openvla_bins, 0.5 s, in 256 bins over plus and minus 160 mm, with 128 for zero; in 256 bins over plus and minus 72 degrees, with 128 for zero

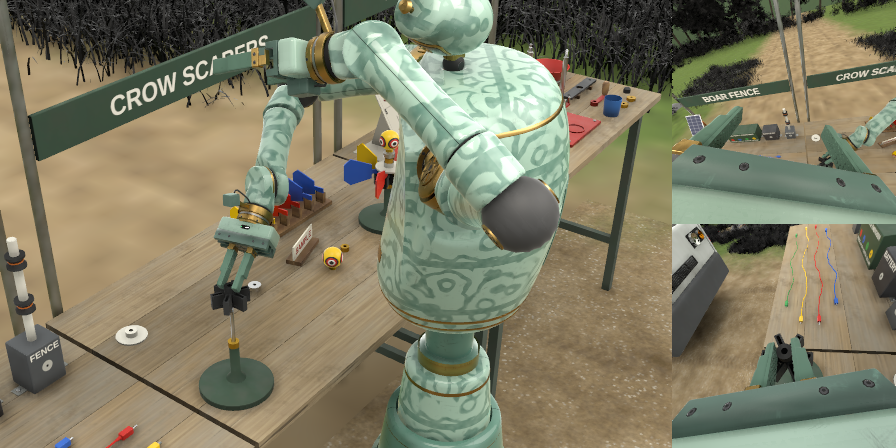R -198 111 1732, -30 89 -35, -93 -19 33, 20. L -124 -217 1324, -83 4 56, 56 0 83, 110. Base. Camera 1221, 0 -86 -51

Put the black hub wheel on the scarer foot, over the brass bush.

128 160 147 128 128 128 1 128 128 128 128 128 128 255 128 128 128
